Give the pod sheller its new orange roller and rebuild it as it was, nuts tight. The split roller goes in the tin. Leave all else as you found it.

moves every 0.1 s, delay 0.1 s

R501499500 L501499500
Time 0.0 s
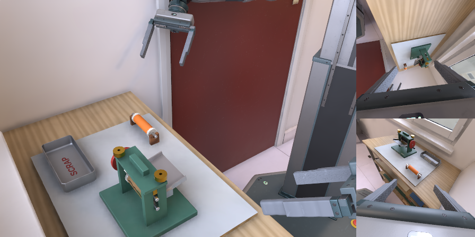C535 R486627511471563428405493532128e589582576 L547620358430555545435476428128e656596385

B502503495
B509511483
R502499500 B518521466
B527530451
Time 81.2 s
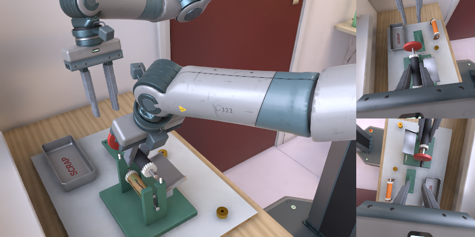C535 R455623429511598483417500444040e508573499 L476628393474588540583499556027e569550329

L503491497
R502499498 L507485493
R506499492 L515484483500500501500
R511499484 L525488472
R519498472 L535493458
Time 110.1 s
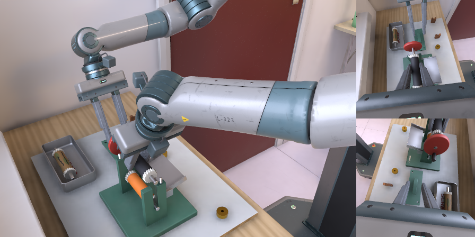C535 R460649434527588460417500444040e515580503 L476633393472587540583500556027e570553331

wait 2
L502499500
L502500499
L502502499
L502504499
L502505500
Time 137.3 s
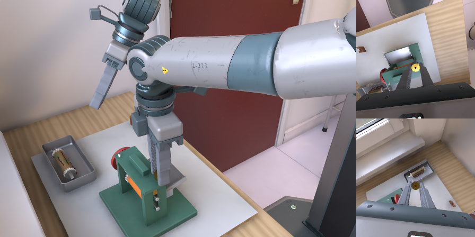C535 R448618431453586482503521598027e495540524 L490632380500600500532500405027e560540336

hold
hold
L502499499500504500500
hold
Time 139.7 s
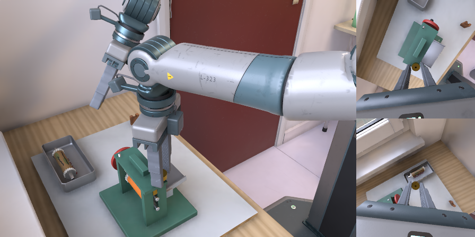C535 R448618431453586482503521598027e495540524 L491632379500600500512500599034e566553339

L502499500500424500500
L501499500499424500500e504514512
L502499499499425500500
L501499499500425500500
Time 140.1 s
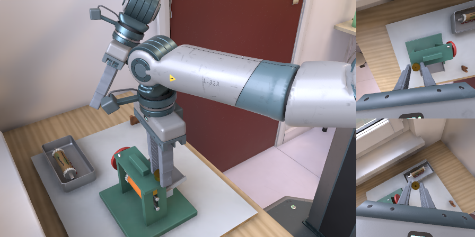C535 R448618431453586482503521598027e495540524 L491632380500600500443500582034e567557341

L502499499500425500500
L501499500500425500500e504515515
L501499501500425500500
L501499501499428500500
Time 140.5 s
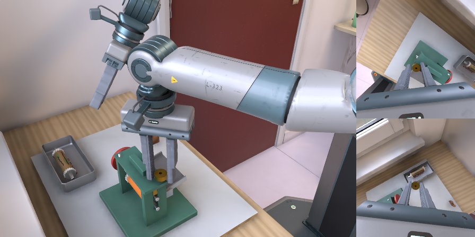C535 R448618431453586482503521598027e495540524 L491632379500600500401500514034e569562344

L500499500499445500500
L501499500499469500489
L501499500500507501500e497495498
L502499500500539501500
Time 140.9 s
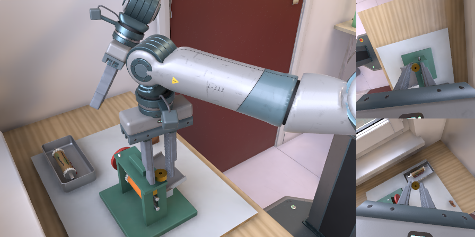C535 R448618431453586482503521598027e495540524 L491632380501600500412501452032e570566349

L501499499500561501500
L501499499500571500500
L501499499500575500500e491481488
L501499499500576500500
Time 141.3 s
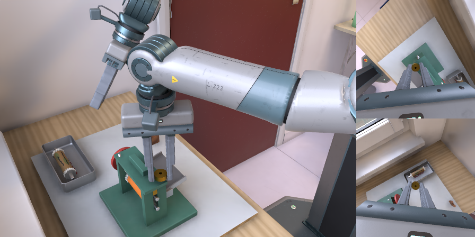C535 R448618431453586482503521598027e495540524 L491632380500600500400500501027e569563346

L502500499500576500500
L502500499500576500500
L502500499500576500500e492481493
L502499499500576500500
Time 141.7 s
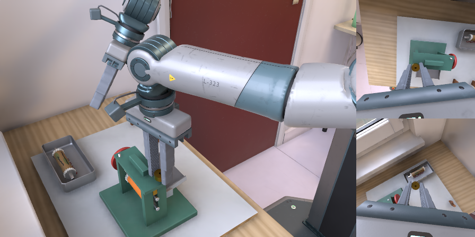C535 R448618431453586482503521598027e495540524 L491632380500600500433500575027e567558342

L502499499500575500500
L502499499500575500500
L502500499500576500500
L502500499500576500500e492484497
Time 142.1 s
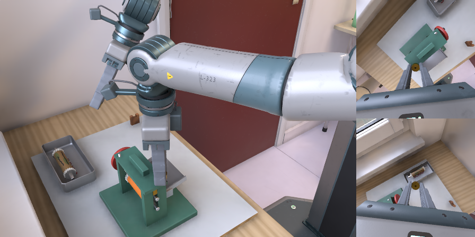C535 R448618431453586482503521598027e495540524 L491632380500600500520500598027e565551339

L502499499500576500500
L502499499500576500500
L502499499500576500500
L502499499500576500500
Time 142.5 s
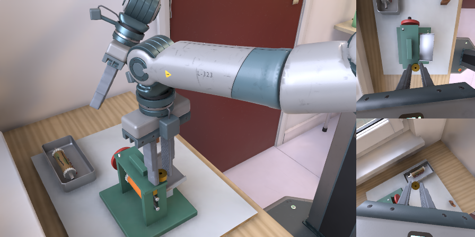C535 R448618431453586482503521598027e495540524 L491632380500600500586500551027e563547337

L502499499500576500500e494487500
L502500499500576500500
L502499499500576500500
L502499499500576500500
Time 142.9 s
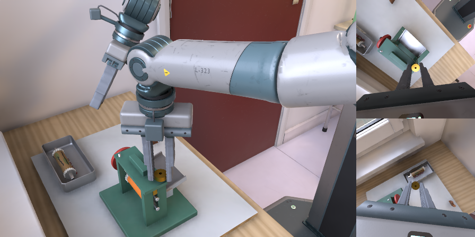C535 R448618431453586482503521598027e495540524 L491632380500600500595500470027e561543336

L502499499500576500500
L502499499500576500500e494490502
L502500499500576500500
L502500499500572500500
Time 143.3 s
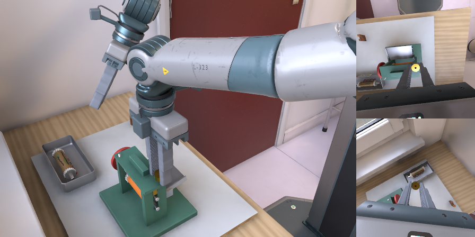C535 R448618431453586482503521598027e495540524 L491632380500600500542500409027e560540336

L502499499500553500500
hold
L502499499500513500500
hold
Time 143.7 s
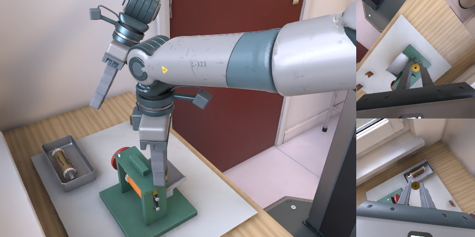C535 R448618431453586482503521598027e495540524 L491632380500600500488500401027e560539336

hold
hold
hold
L502499499500476500510e500502503
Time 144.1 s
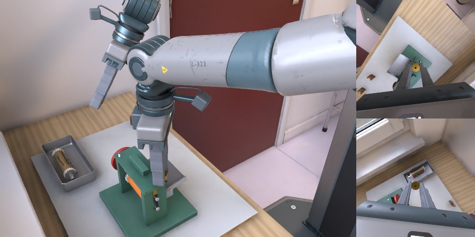C535 R448618431453586482503521598027e495540524 L491632380500600500485500401027e559539336

L503499498500453500507
L503499499500435500500
L502499500500428500500e503509503
L502499500500426500500
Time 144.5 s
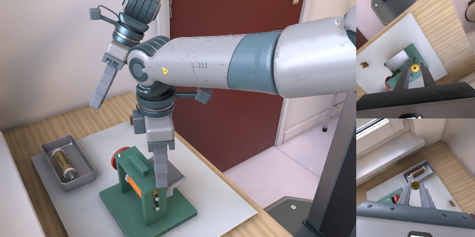C535 R448618431453586482503521598027e495540524 L491632379500600500523500403034e560540336

L501499500500425501500
L502499500499425500500
L502499500499424500500e502510505
L501498500500424500500
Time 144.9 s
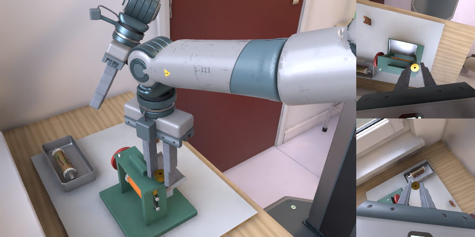C535 R448618431453586482503521598027e495540524 L491632379500600500587500450034e562543336

L501499500500424500500
L502499500500425500500
L502499500500425500500e503511506
L502499500499425500500
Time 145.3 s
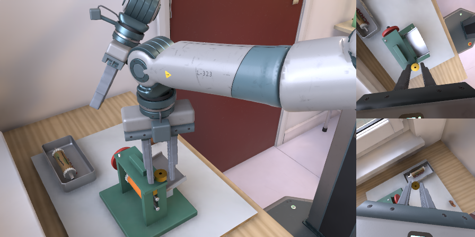C535 R448618431453586482503521598027e495540524 L491632379500600500592500540034e563548337

L501499500500425500500
L501499500500425500500
L501499500500425500500
L502499500500424500500e503513508
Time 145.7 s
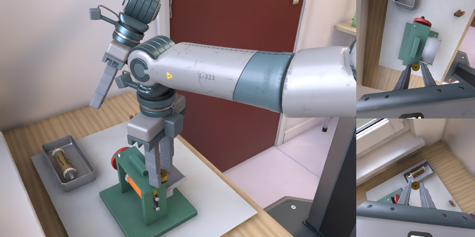C535 R448618431453586482503521598027e495540524 L491632379500600500542500591034e565551338

L502499500500424500500
L502499499499424500500
L502499500500425500500
L502499500500425500500
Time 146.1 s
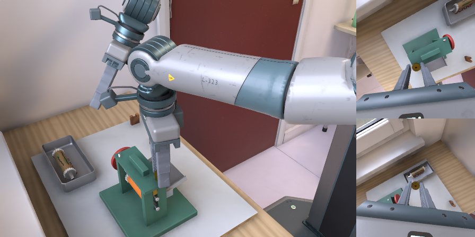C535 R448618431453586482503521598027e495540524 L491632379500600500461500592034e566555340

L501499499500425500500e504514512
L502499499500425500500
L501499500499425500500
L501499500499425500500
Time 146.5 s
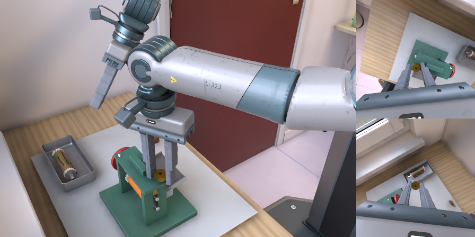C535 R448618431453586482503521598027e495540524 L491632379500600501406500534034e568561343

L500499501499428500500e503514517
L501499500500445500500
L501500500500469500489
L501499500500507501500
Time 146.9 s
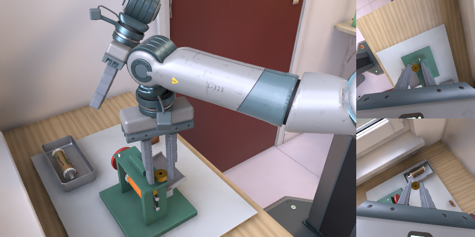C535 R448619431453586482503521598027e495540524 L491632380501600500409501459034e570566348

L501499500500539501500
L501499500500562501500e493484489
L501499500500571500500
L501499500500575500495
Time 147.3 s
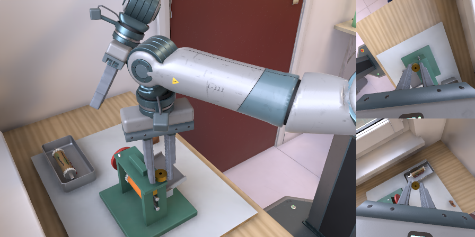C535 R448618431453586482503521598027e495540524 L491632380500600500402500481027e569564346

L502499500500575500500e491481489
L502499500500576500500
L502499500500576500500
L502499500500576500500
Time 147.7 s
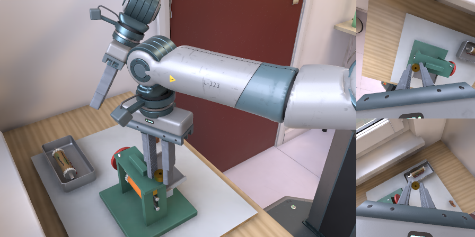C535 R448619431453586482503521598027e495540524 L490632380500600500419500559027e567558342

L502499500500576500500e492483495
L502499500500576500500
L502499500500576500500
L502499499500576500500
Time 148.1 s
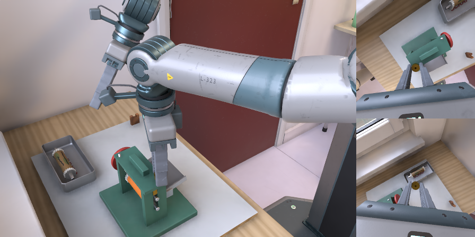C535 R448618431453586482503521598027e495540524 L490632380500600500500500600027e565552339

L502499499500576500500e493484497
L502499499500576500500
L502499499500576500500
L502499499500576500500
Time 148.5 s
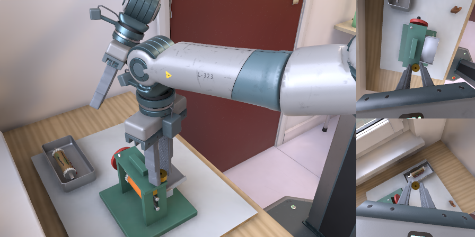C535 R448618431453586482503521598027e495540524 L490632380500600500574500567027e563548338

L502499499500576500500
L502499499500576500500e493487500
L502499499500576500500
L502499499500576500500
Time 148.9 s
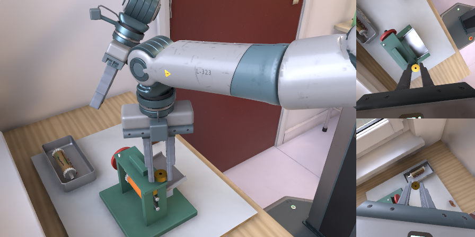C535 R448618431453586482503521598027e495540524 L491632380500600500600500501027e562545337

L501499499500575500500
L501499499500576500500
L501499499500576500500e494489503
L501499499500576500500
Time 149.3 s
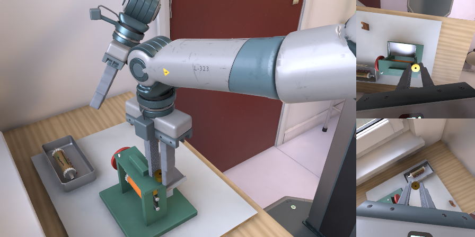C535 R448618431453586482503521598027e495540524 L491632380500600500568500427027e561542336

L501499499500572500500
L501499499500553500500
hold
hold
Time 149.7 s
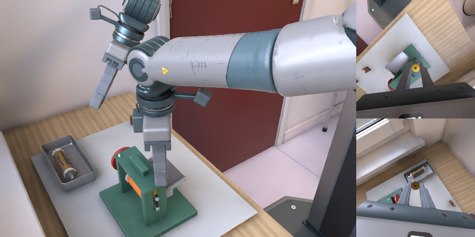C535 R448618431453586482503521598027e495540524 L491632380501600500492500400027e559538336

L501499499500504501500
hold
hold
hold
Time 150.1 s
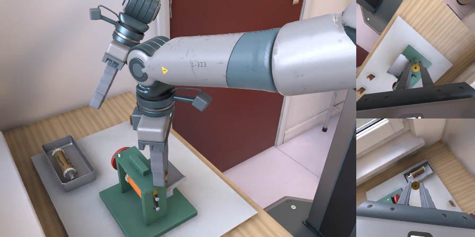C535 R448618431453586482503521598027e495540524 L491632380500600500486500401027e559538336

L502499499500477500510
L502499498500454500506e501504502
L502499499500435500500
L502499499500427500500
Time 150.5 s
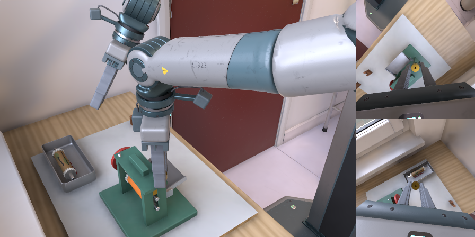C535 R448618431453586482503521598027e495540524 L491632380500600500505500400033e560539336

L502499500500425500500
L502499500499424500500e502509504
L502499500499424500500
L502499500499424500500
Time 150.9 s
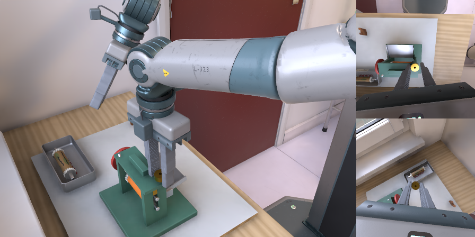C535 R448618431453586482503521598027e495540524 L491632379500600500575500434033e561542336

L502499500500424500500
L501499500500424501500
L502499500500424500500e503511505
L502499500500425500500
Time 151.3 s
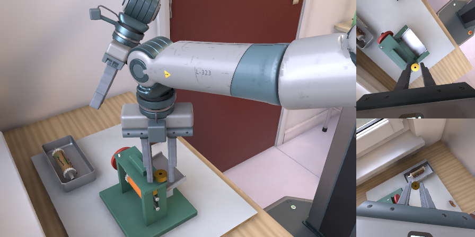C535 R448618431453586482503521598027e495540524 L491632379500600500598500522033e563547337

L502499500500425500500
L502499500500424500500
L501499500499424500500
L501499500500424500500e503512508
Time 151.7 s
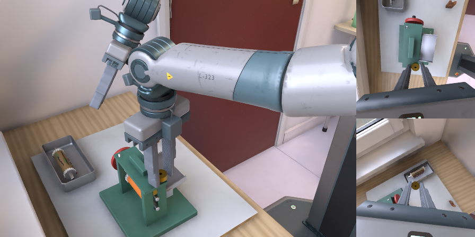C535 R448618431453586482503521598027e495540524 L491632379500600500550500587033e565551338

L502499500500424500500
L502499499500424500500
L502499500500424500500
L501499500500424500500
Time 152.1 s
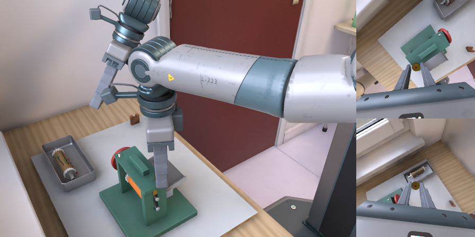C535 R448618431453586482503521598027e495540524 L491632379500600500479500598033e566554339

L502499500500424500500e503515512
L502499499500424500500
L501499500500424500500
L500499500500428500500
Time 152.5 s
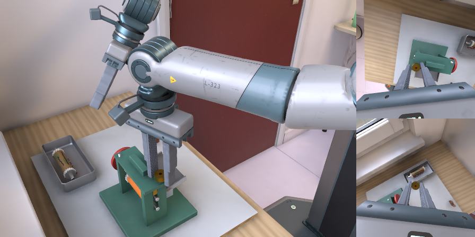C535 R448618431453586482503521598027e495540524 L491632379500600500413500550033e568559342

L500499501499445500500e501509513
L501499500499470500487
L501499500499507500500
L501499499500539500500
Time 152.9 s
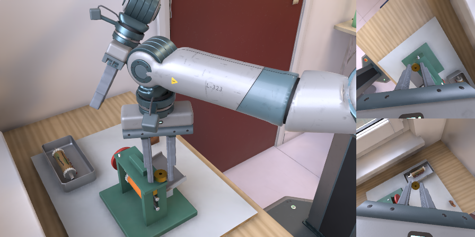C535 R448618431453586482503521598027e495540524 L491632380500600500401500487027e569563346

L501499499500561500500
L501499499500571500493e492482491
L501499499500575500504
L501499499500576500500
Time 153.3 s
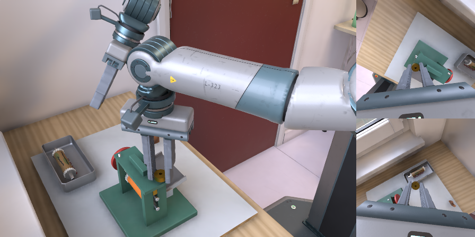C535 R448618431453586482503521598027e495540524 L491632380500600500407500538027e568560343

L501499499500576500500
L502499499500576500500e492482493
L502499499500576500500
L502499499500576500500
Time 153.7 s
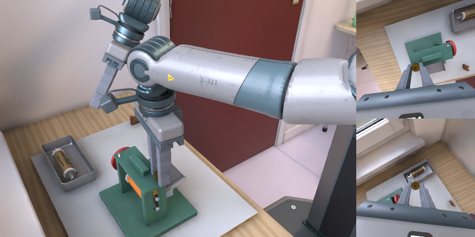C535 R448618431453586482503521598027e495540524 L491632380500600500466500594027e566555341

L502499499501576500500
L502499499501576500500
L501499499500576500500e493484498
L501499499500576500500
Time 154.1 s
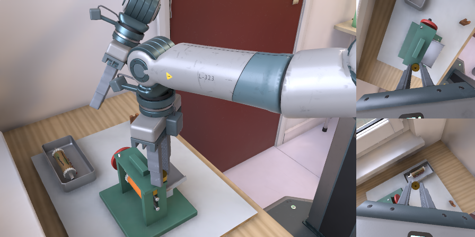C535 R448618431453586482503521598027e495540524 L491632380500600500546500589027e564550338

L501499499500576500500
L501499499500576500500
L502499499500576500500
L502499499500576500500e494487500
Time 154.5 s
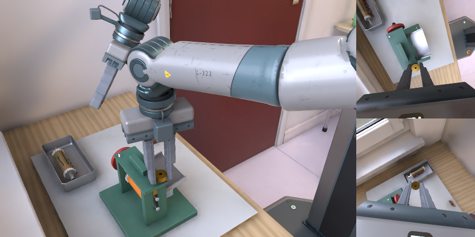C535 R448618431453586482503521598027e495540524 L491632380500600500597500525027e562546337

L502499499500576500500
L502499499500575500500
L502499499500569500500
L502499499500561500500
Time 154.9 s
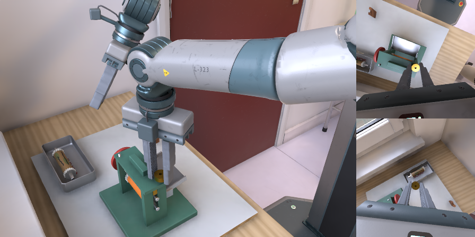C535 R448618431453586482503521598027e495540524 L491632380500600500578500437027e561541336

L502499499500550500500
L502499499500539500500
L502499500500526500500
hold
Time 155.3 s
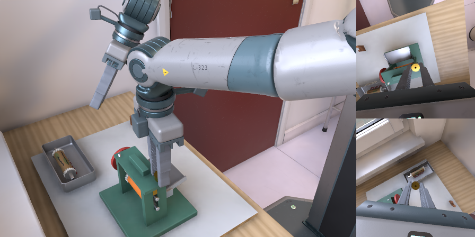C535 R448618431453586482503521598027e495540524 L490632380500600500539500408028e560540336

hold
hold
hold
hold
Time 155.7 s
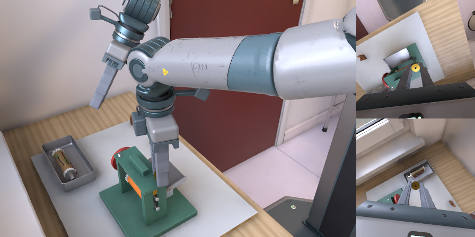C535 R448618431453586482503521598027e495540524 L491632380500600500528500404027e560540336

L502499499500517500500e497495502
L502499499500531500500
L502499499500530500500
L502499499500519500500
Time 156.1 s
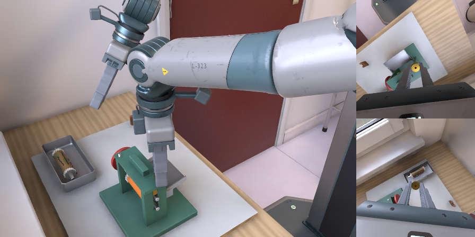C535 R448618431453586482503521598027e495540524 L490632380500600500506500400027e560539336

hold
hold
hold
hold
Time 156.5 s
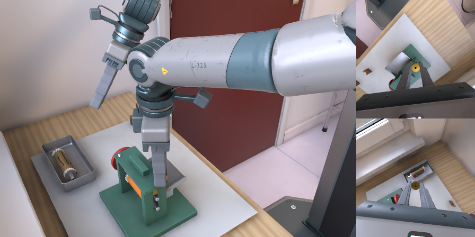C535 R448618431453586482503521598027e495540524 L491632380500600500499500400027e559538336

L502498499500518500500
L502498499500532500500
L501499499500531500500
L501499499500520501500
